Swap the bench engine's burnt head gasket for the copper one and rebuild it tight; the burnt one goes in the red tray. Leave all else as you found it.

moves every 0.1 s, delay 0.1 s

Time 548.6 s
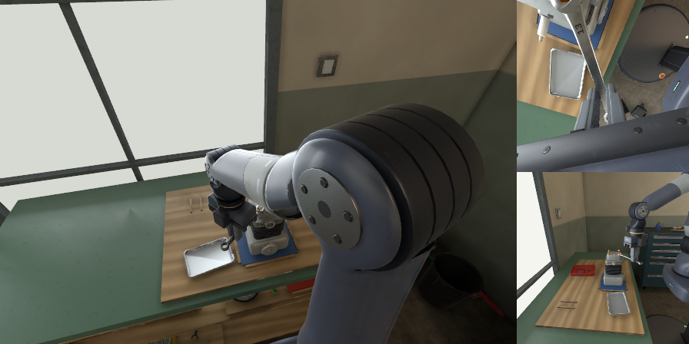C541 R483633343501600499573499431012e520529283

R487500517501520501500
R491500515501516501500
R494500511501511501500
R496499509501508501500
R500499504501502501500
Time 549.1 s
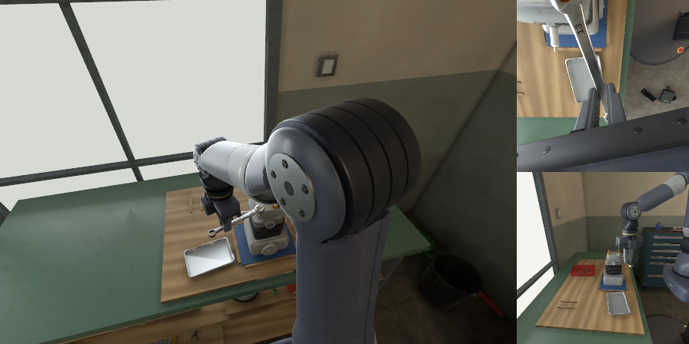C541 R478633349501600499552499415012e517531288

R503499499501496501500
R504499498501495501500
R503499497500496501500
R500499496
R497499495
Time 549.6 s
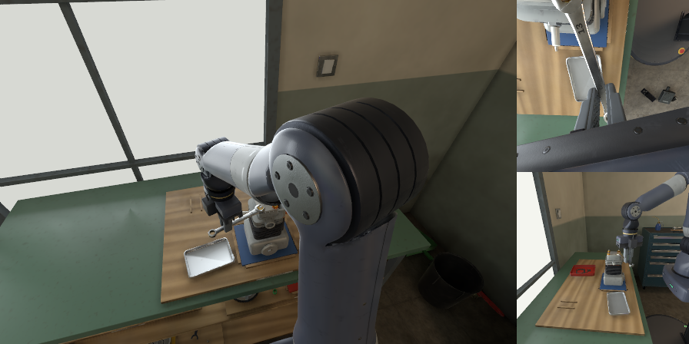C541 R478633348500600500556500417012e518530287

R495499493
R497499491500497500500
R505499486500488500500
R516499480500477500500
R531499472500464500500
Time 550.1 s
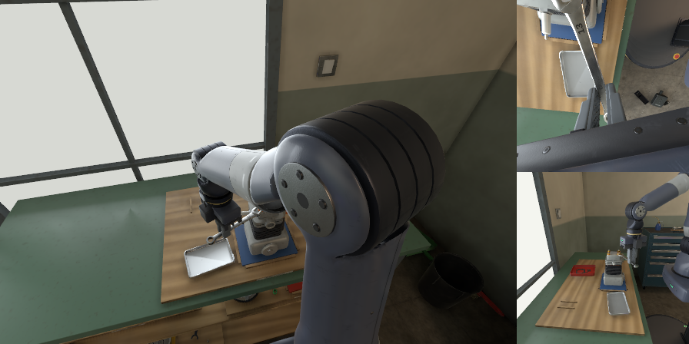C541 R479633342500600500567500425012e519530284

R544499471500454500500
R551499477500451500500
R549499488500455500500
R535500498500468499500
R522499502499479499500
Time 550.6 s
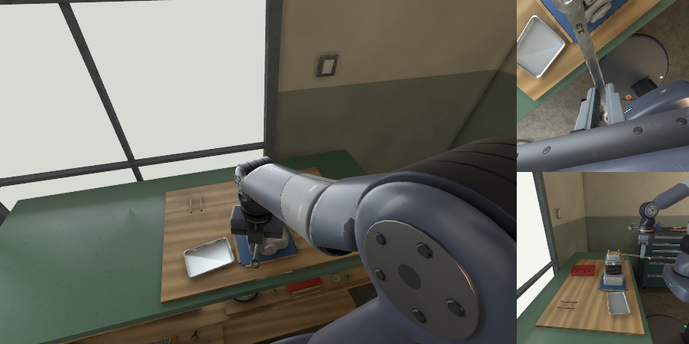C541 R502632332499600500600501496012e530527268

R510499503499490500500
R504499502500497500500
hold
hold
hold
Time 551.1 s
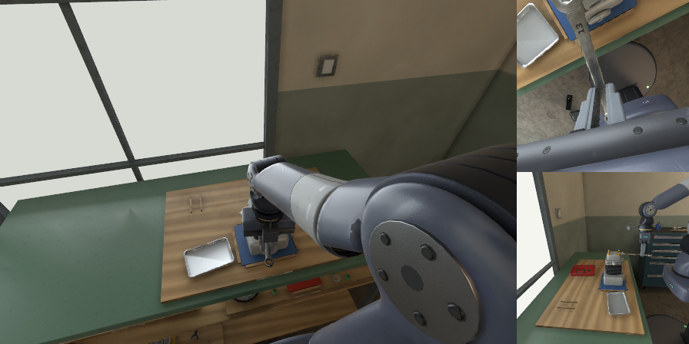C541 R506632332500600500600500510012e531527267

R499500502
R499500503
hold
R501499502
R502500503501499500500
R502500502
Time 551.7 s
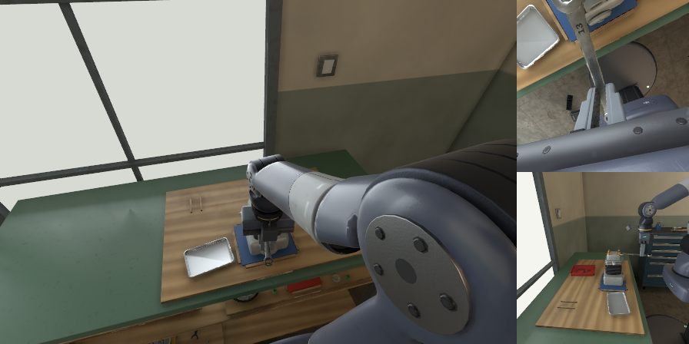C541 R506632333500600499600500509012e531527268

R502500502
R502499502
R503499501
R502500501
R500500501
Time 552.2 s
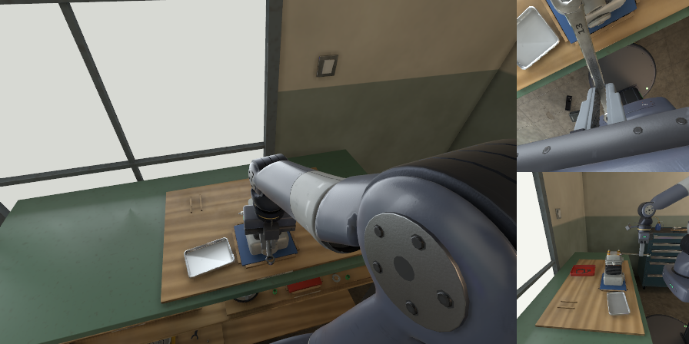C541 R506632334500600500599500511012e531527268

R499500501
R499499501
R499499501
hold
hold
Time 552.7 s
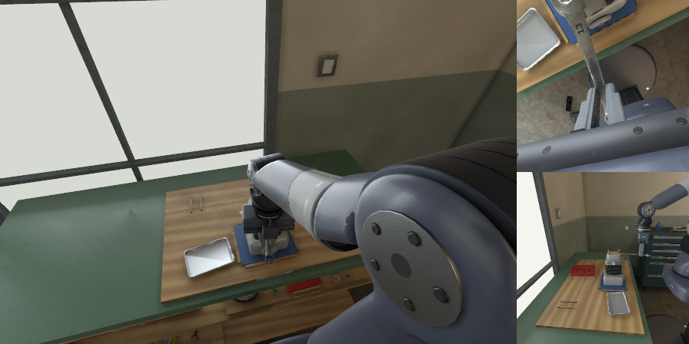C541 R506632335500600500600500510012e530527268

hold
R499500502
R497501505500501500500
R494501504500504500500
R490500503501509501500
R483500501500517501500
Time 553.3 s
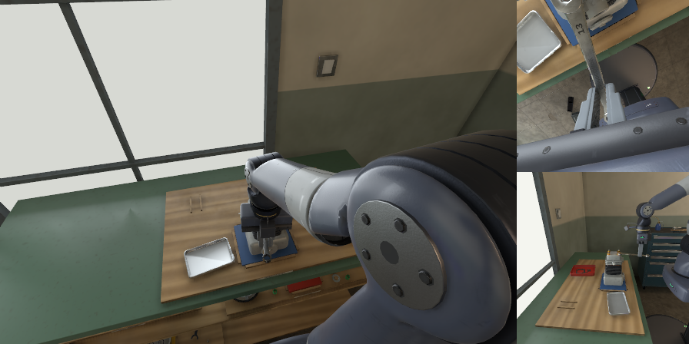C541 R504633336501600500600499507012e529527270

R477499501500523500500
R469499506500531500500
R464500511501537501500
R464500517501539501500
R467499523501539502500
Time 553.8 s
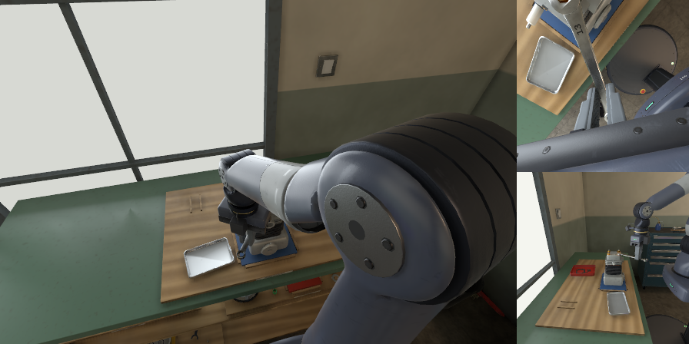C541 R489633339502600500589498454012e523528279

R469499528501540502500
R473500533502540501500
R478499537502540501500
R483500540503540501500
R490500537503535501500
